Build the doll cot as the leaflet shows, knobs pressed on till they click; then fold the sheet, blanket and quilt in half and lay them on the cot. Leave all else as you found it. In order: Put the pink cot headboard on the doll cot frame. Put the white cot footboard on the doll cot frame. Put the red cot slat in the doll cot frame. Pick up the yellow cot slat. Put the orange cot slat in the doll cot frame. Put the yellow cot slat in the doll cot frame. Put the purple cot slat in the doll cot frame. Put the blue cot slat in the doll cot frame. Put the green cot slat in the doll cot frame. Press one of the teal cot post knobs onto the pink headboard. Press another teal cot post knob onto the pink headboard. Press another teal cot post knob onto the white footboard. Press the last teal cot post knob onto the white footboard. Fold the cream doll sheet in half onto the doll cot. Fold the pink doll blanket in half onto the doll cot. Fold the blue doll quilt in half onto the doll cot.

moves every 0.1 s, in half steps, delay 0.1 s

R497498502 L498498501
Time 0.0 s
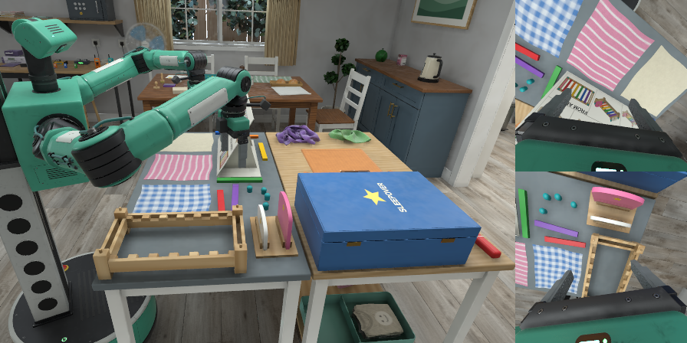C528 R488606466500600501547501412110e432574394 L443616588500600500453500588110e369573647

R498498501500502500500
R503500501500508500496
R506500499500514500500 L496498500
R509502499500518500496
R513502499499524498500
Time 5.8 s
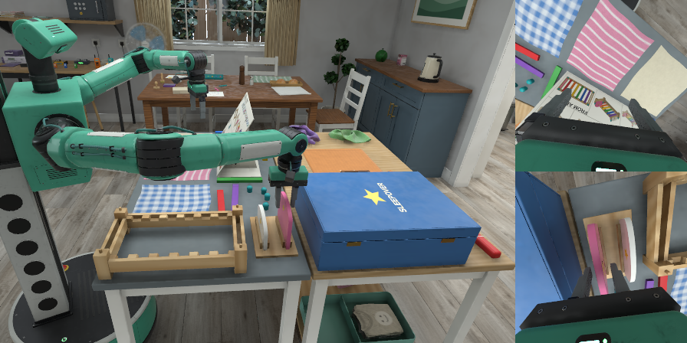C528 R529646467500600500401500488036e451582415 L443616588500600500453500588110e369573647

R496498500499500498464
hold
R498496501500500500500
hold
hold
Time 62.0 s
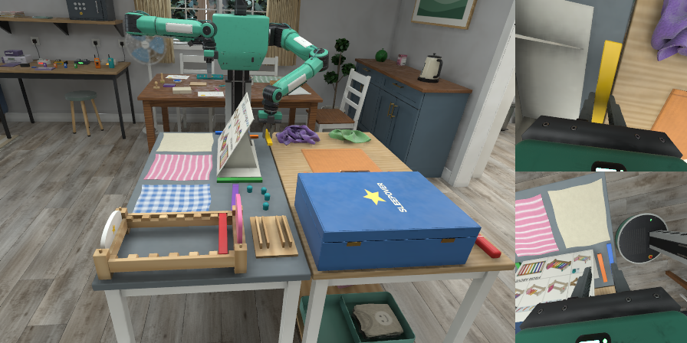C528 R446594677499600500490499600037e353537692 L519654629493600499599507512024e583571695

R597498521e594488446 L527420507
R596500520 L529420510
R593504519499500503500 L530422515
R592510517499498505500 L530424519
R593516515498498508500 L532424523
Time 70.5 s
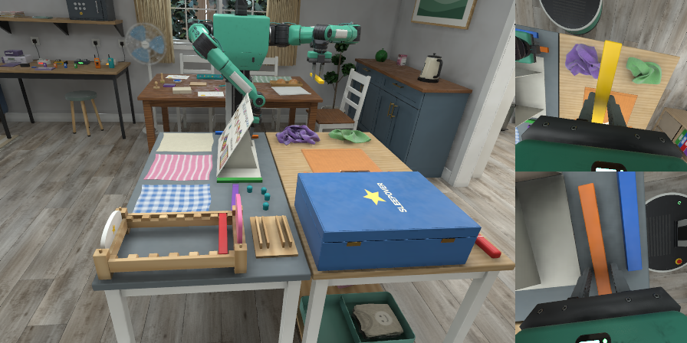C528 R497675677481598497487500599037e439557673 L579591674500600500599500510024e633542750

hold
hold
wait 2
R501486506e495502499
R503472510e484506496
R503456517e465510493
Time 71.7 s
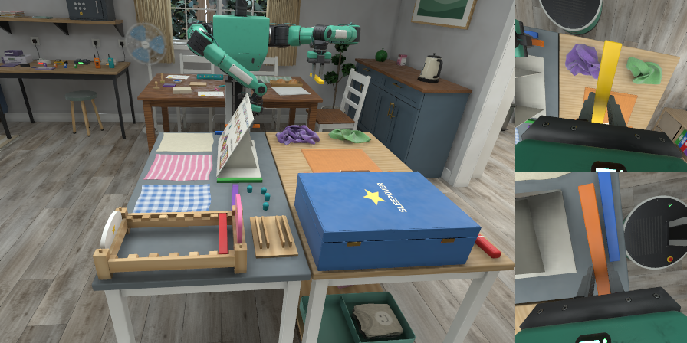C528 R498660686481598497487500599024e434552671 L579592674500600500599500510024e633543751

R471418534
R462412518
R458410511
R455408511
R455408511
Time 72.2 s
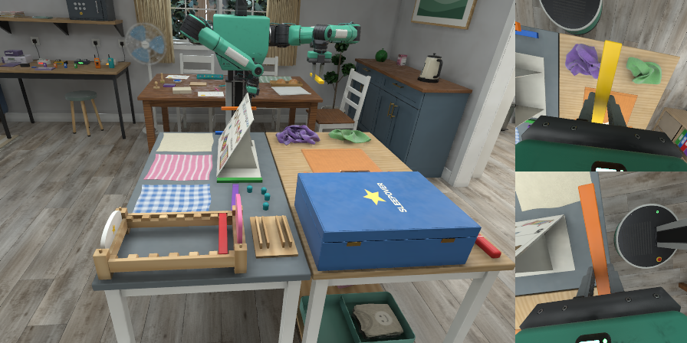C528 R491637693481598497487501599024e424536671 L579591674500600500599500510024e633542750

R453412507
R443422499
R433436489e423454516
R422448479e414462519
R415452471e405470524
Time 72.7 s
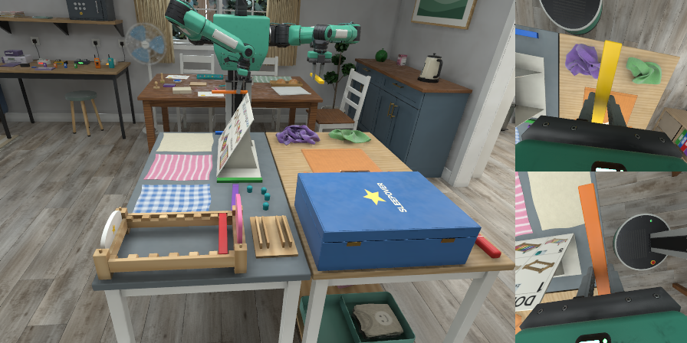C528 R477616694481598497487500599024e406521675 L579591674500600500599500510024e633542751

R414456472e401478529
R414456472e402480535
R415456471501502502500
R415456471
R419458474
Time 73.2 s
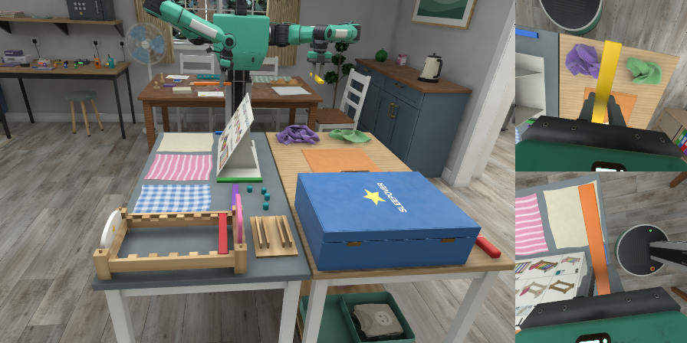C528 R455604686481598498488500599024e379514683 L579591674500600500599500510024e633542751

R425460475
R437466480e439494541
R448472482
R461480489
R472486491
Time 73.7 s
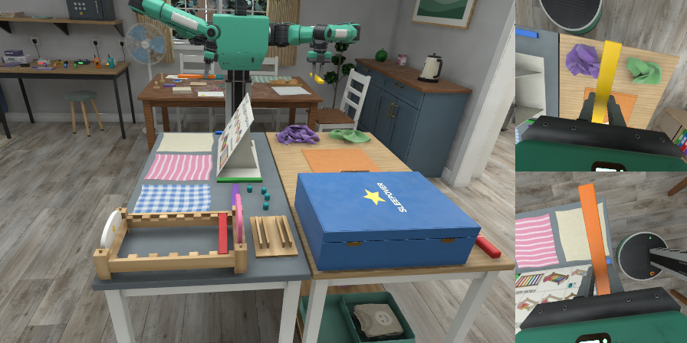C528 R437595680481598498488500599024e360513695 L579591674500600500599500510024e633542751

R484490496
hold
R499498503
hold
hold
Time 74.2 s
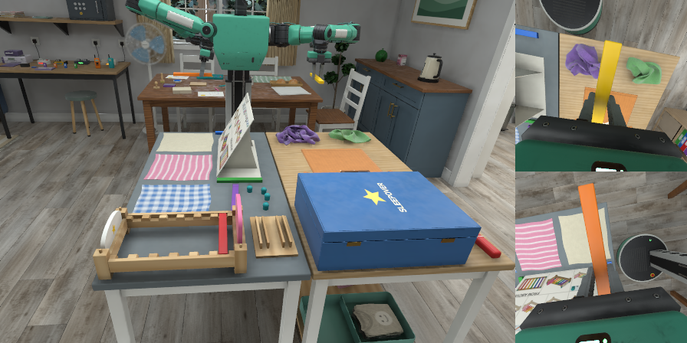C528 R433593678481598498488500599024e356513698 L579591674500600500599500510024e633542751

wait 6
B499499501
B497494506
B493486513
B489477520
B485470527
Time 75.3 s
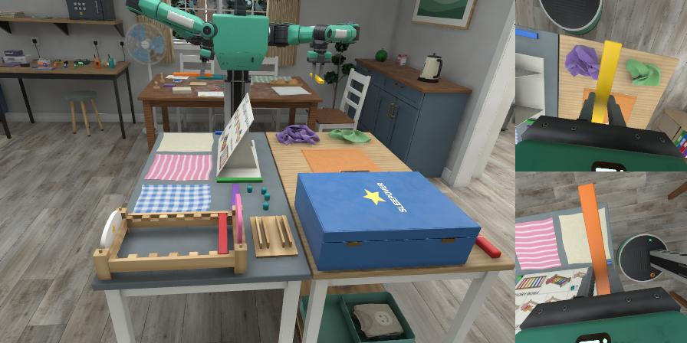C528 R434593678481598498486500599024e355513697 L579592677499600500599501512024e631542755

B481463533
B478457539
B476450545
B474445549
B472441552
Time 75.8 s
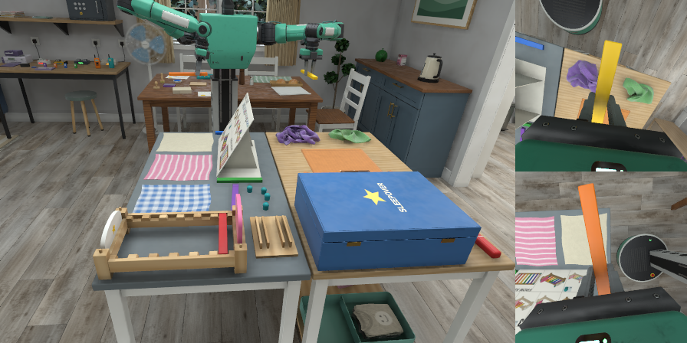C528 R427593682481598495474500596024e347513690 L571591699500600500597500525024e613542782

B470438555
B469435558
B469434559
B470435559
B470435558
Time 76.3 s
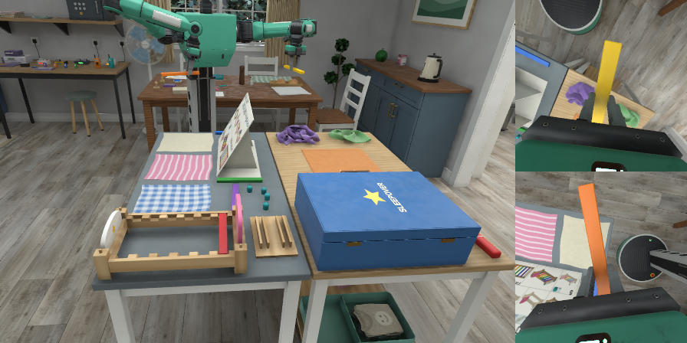C528 R415593684483598491455500589024e336513676 L553591730500600500590500544024e578542820

B471438555
B472440553
B474445549
B476450545
B478457539
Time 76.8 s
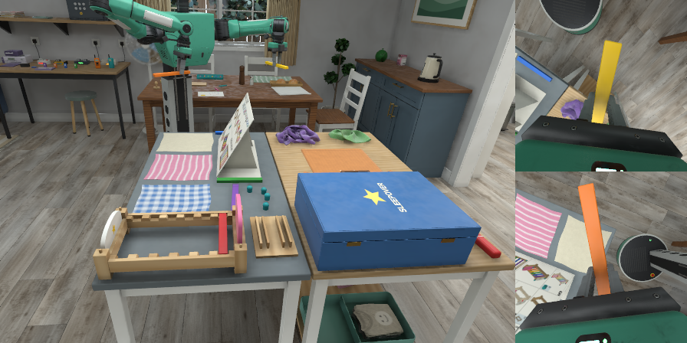C528 R404593684485598488438500578024e328513660 L530591757500600500579500561024e536542850

B481463534
B485470528
B489478520
B493486513
B497493506
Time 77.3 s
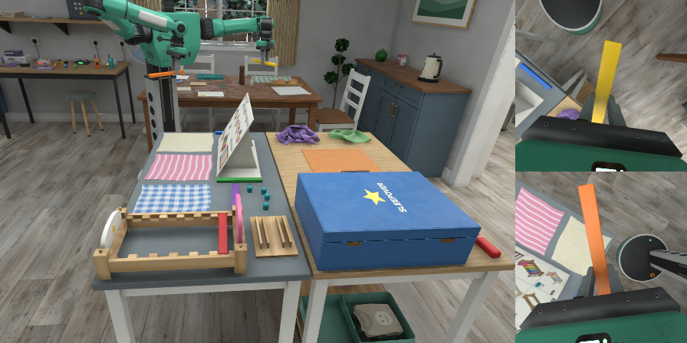C528 R397593683486598487429500571024e325513651 L514591770500600500572500570024e510542864

B498495504
B496492508
B493484515
B491476521
B489469528
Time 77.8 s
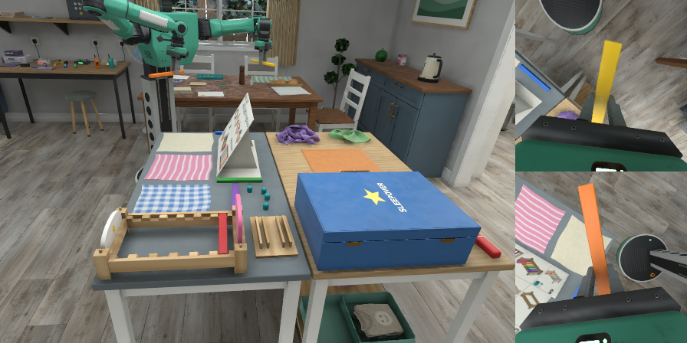C528 R398593683486598486427499568024e325513648 L511592774499600500569501572024e503542867

B486462534
B484456540
B482451545
B481446550
B479441554
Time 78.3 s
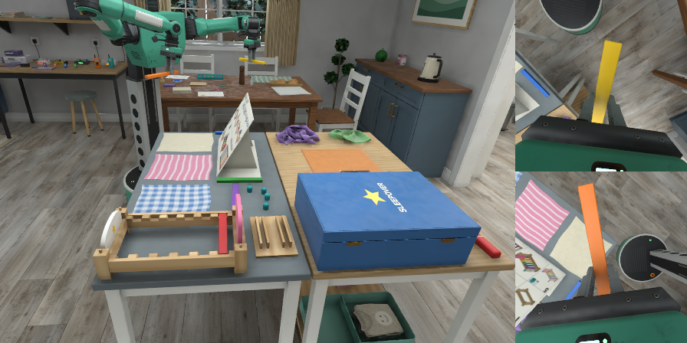C528 R392593679489598485419500558024e325513635 L493591784500600500560500580024e473542875

B478437557
B477434559
B477431562
B476430564
B476430564
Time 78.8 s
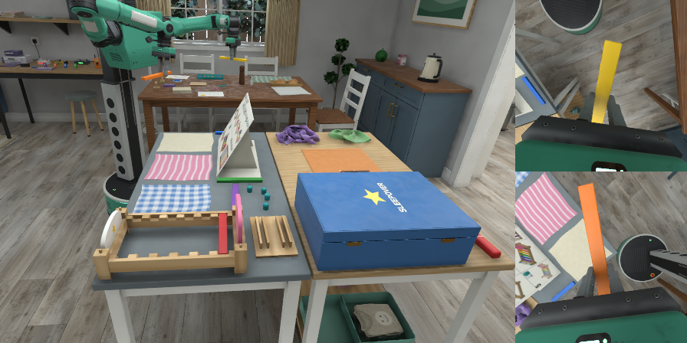C528 R385593672492598482408500540024e329513615 L462591795500600500541500591024e424542881

B476430563
B477431562
B477433561
B478437557
B479440554
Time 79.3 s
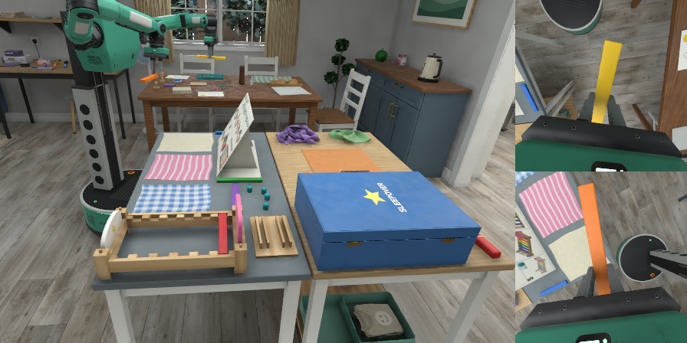C528 R380593663496598481402500518024e339513595 L426591800500600500519500598024e369542875

B480443551
B482449547
B484455541
B486461536
B488467530
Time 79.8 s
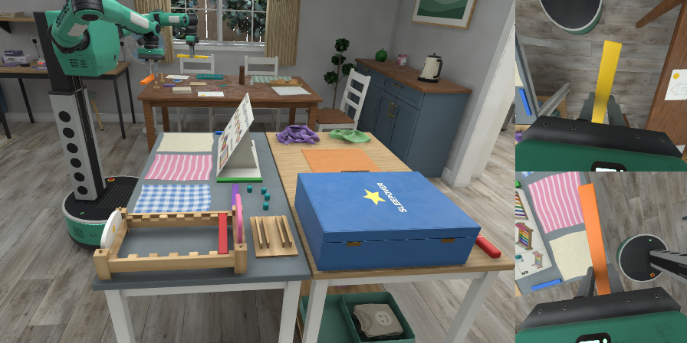C528 R377593654500598481400500500024e349513580 L398591798500600500501500600024e329542862

B490474524
B493481518
B495488511
hold
B500496500
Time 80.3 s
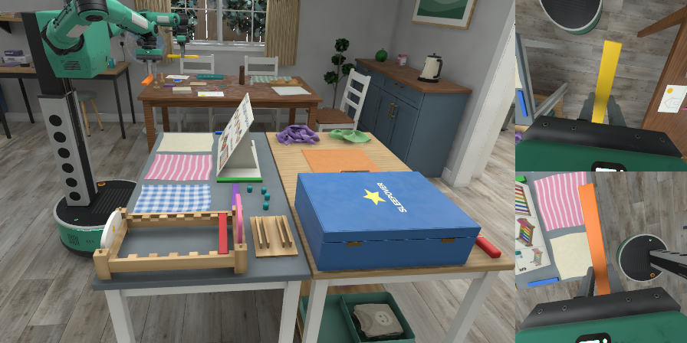C528 R377593651501598481400500492024e355513575 L386591796500600500493500600024e312542854

B502493500
B502487500
B502482500
B503476500
B504470500
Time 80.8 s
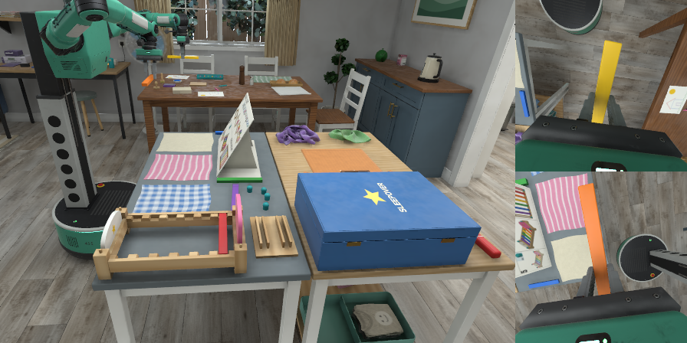C528 R378593647501598481400500491024e355513569 L387592792500600499493501600024e312542848

B504466500
B505462500
B506457500
B506452501
B506448501
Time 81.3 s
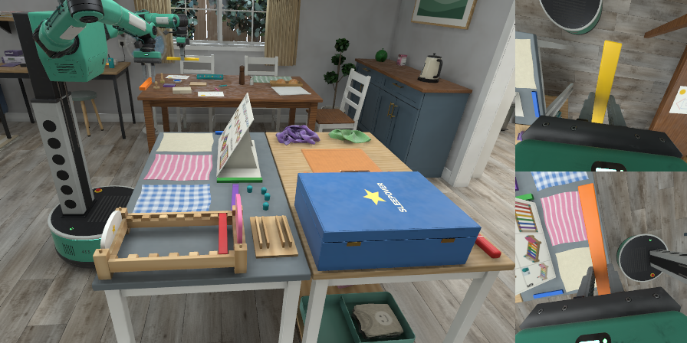C528 R382593628501598481400500491024e359513551 L390592773500600500493500600024e316542830

B507444500
B508441500
B508437501
B508433501
B508431500
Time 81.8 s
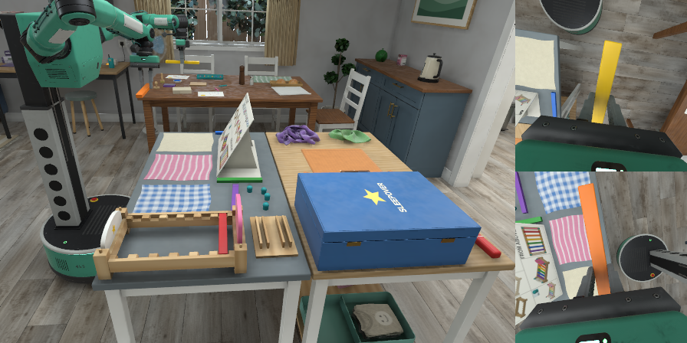C528 R388593599501598481400500491024e365513522 L396591744500600500493500600024e322542800

B509430500
B509428501
B510426501
B510425500
B510424500
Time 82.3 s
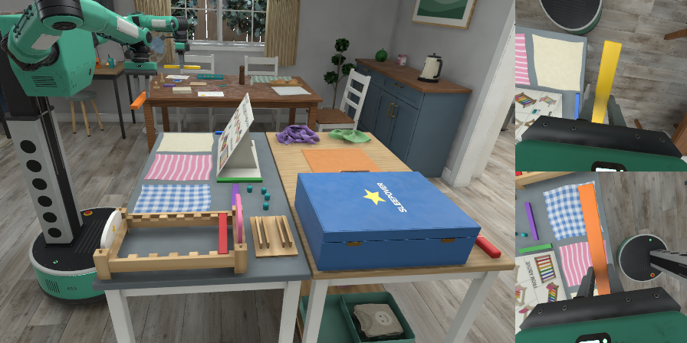C528 R395593562502598481400500491024e373513485 L403591707500600500493500600024e329542763

B509423501
B509423501
B509424500
B510425500
B510426501
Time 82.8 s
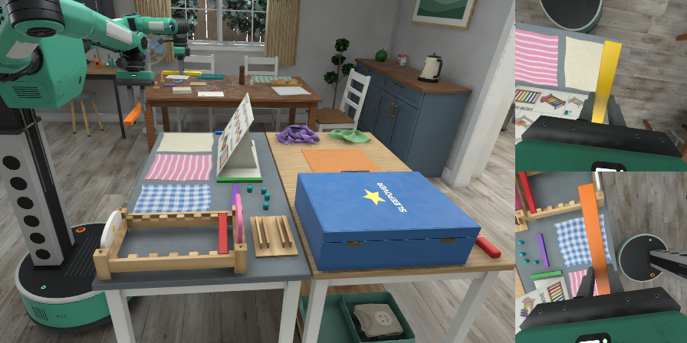C528 R403593522502598481400500491024e381513445 L411591667500600500493500600024e336542724

B509428501
B509430501
B509432500
B508433500
B508436500
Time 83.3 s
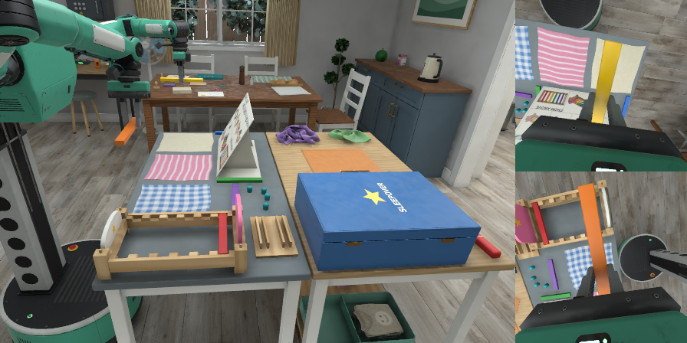C528 R411593485502598481400500491024e390513408 L419591630500600500492500600024e344542687

B508441501
B507444501
B506448501
B506452500
B506456500
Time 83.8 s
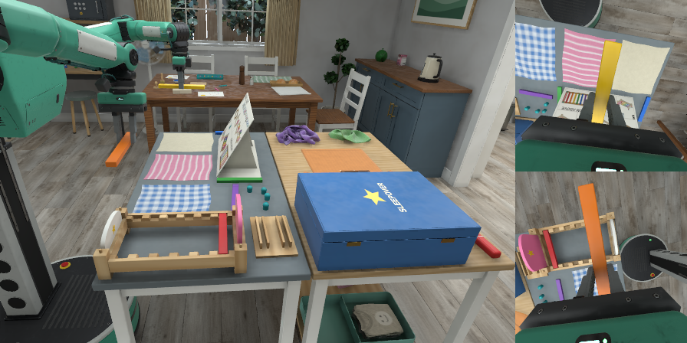C528 R418593454501598481400500490024e396513378 L425591599500600500492500600024e350542656

B505461500
B504466500
B503471500
B503476501
B503482500
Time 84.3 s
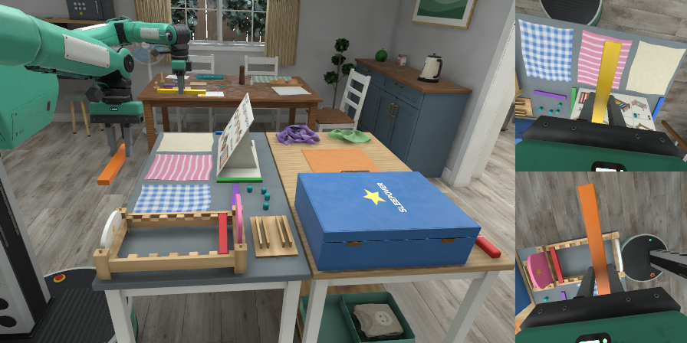C528 R422593434501598481400500490024e400513358 L429591579500600500492500600024e354542637

B502487500
B501492500
hold
hold
hold
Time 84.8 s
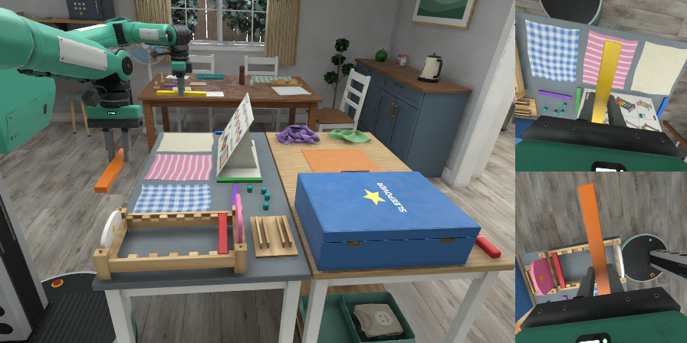C528 R423593428502598481400500490024e402513352 L430591573500600500492500600024e355542630

hold
hold
hold
hold
hold
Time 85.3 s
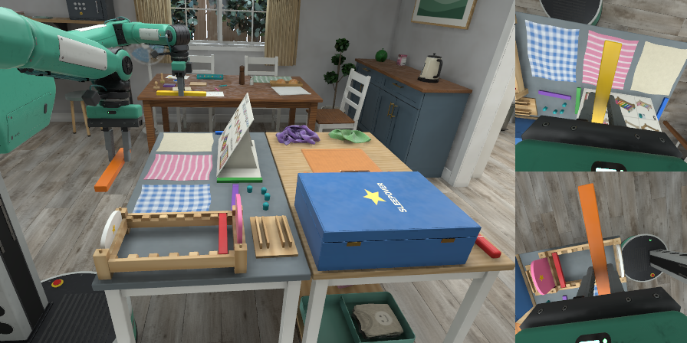C528 R423593429502598481400500490024e402513352 L430591574500600500492500600024e355542630

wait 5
R500500500
R506506506
R516514511
R527526519
R536534525
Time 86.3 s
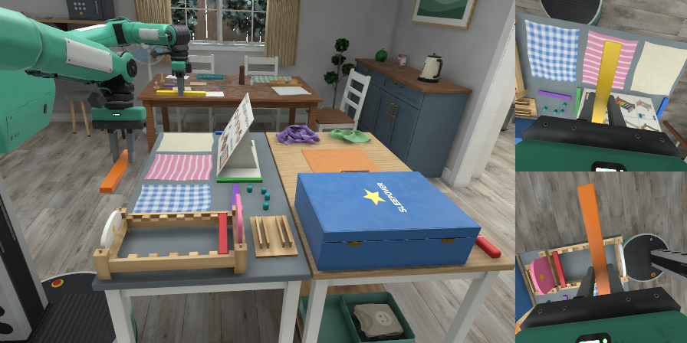C528 R426595431501598481400500490024e403514354 L430591574500600500492500600024e355542631

R547544532
R556552539
R559556544e548528560
R559556544501498497500e544528562
R560554541e539532558
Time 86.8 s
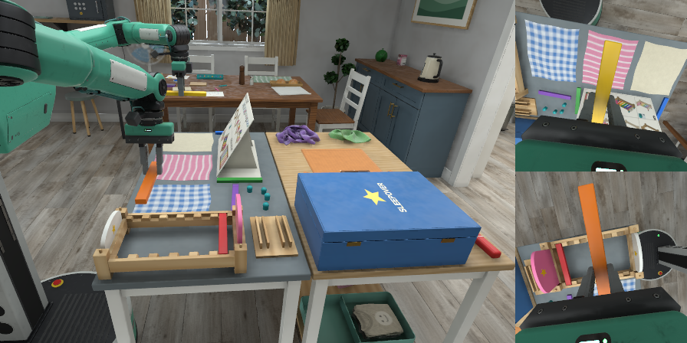C528 R440609441501598481400499490024e414520366 L430591574500600500492500600024e355542631

R560554541e539540561
R561556543e536542560
R560556541e534544564
R557560536
R552564532499498498500
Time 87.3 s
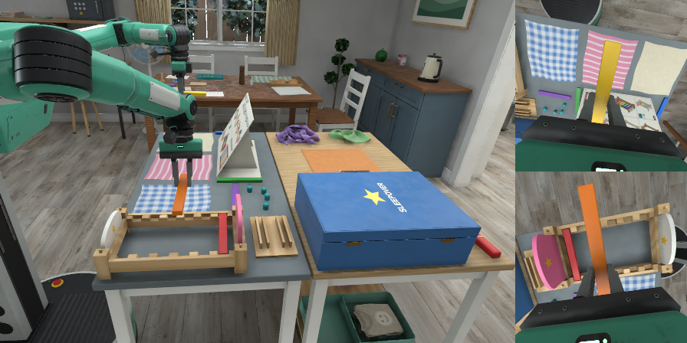C528 R456624452502598481401500490024e424530382 L430591574500600500492500600024e355542631

R542574524
R534580517
R527582510502500499500
R521576508
R512566504
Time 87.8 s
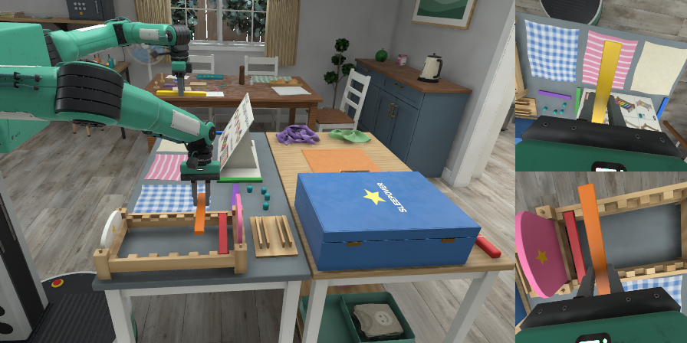C528 R466644458502598481401499489024e429544394 L430591574500600500492500600024e355542631

R505554501
R502540499
R499528498
R498514497
Re502498511
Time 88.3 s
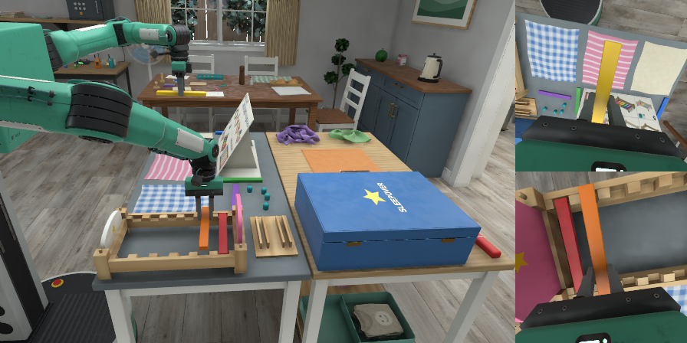C528 R468656459502598481401500489024e430554398 L430591574500600500492500600024e355542631

hold
hold
hold
hold
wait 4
R499502498
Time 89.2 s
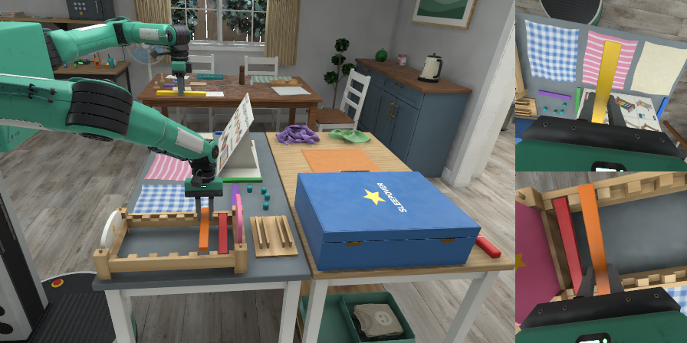C528 R468657459502598481401500489024e430553398 L430591574500600500492500600024e355541631

R501506497
R501510497
R499510498
R499510498
R499510498
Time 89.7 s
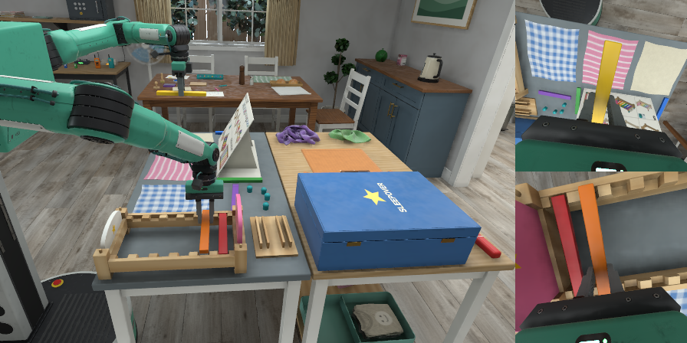C528 R468659459502598481401500489024e430554399 L430591574500600500492500600024e355541631

R498496497
hold
R499496498
hold
hold
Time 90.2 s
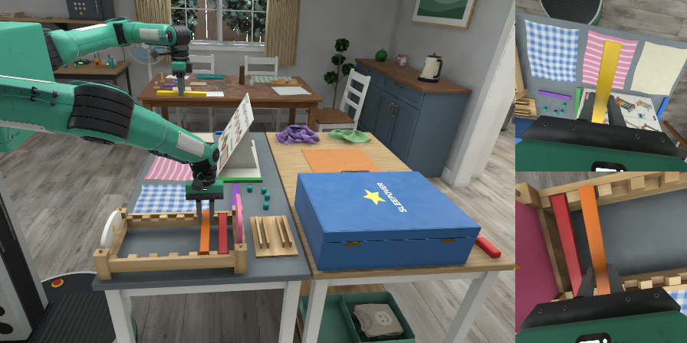C528 R468659459502598481401500489024e430555399 L430592574500600500492500600024e355541631

hold
hold
R500500496
R499502494
R497506495
R496508498
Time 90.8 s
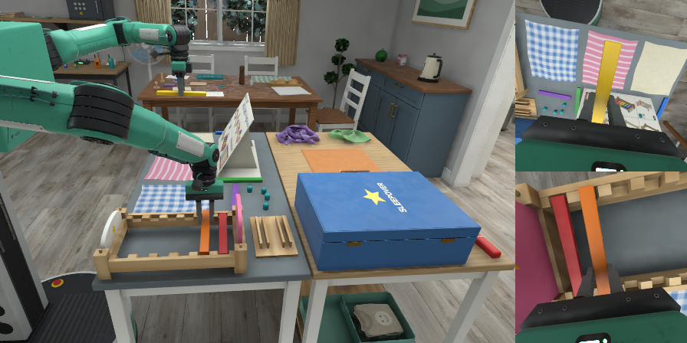C528 R468659458502598481401500489024e430555399 L430591574500600500492500600024e355541631

R497508499
R499508498
R499508498
R499508498
R499498498
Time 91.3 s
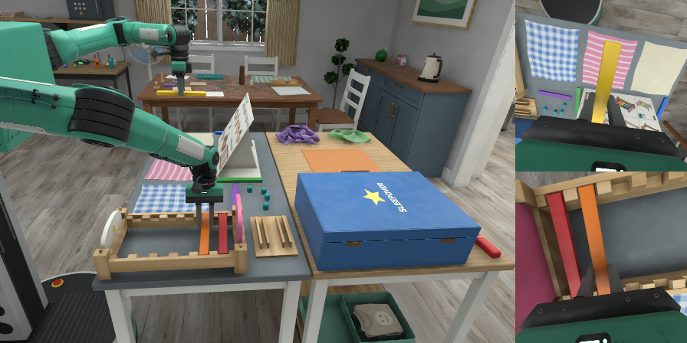C528 R468662458502598481401500490024e430556399 L430591574500600500492500600024e355541631

hold
hold
hold
hold
hold
R499498498500500500512
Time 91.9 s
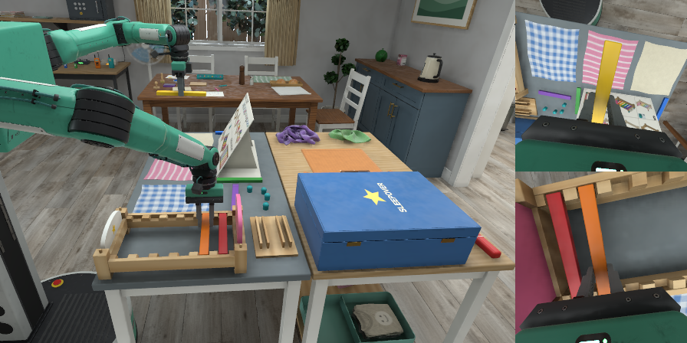C528 R468662458502598481401500490024e430556399 L430591574500600500492500600024e355541631

hold
R497498499
hold
hold
R497484499 L500500488500496500500
R498470504 L502504480500490500500
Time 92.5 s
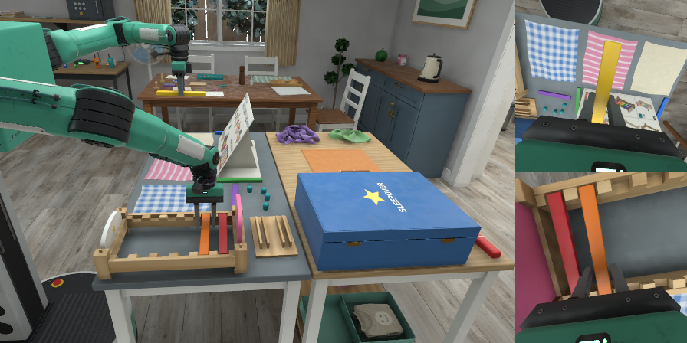C528 R468662458502598481401500490036e430556399 L430591574500600500492500600024e355541631

R498452504 L507508468500484500500
R496440500 L509512460500478500500
R492430484 L511516449502472499500
R489426462 L513520441502466499500
R487424443 L515522435499464498500
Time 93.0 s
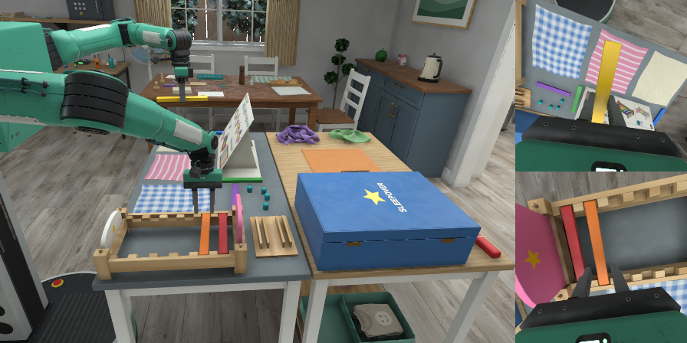C528 R467647457502598481401500489036e430548396 L433595564500600500472500596024e362541628

R482428431 L514522433499464498500
R483432429 L513520436500466500500e553496471
R482434427500498500500 L513520436500466500500e557494463
R482444420501492502500e465460426 L517522434499466498500
R481458414502486503500 L516524430499466498500
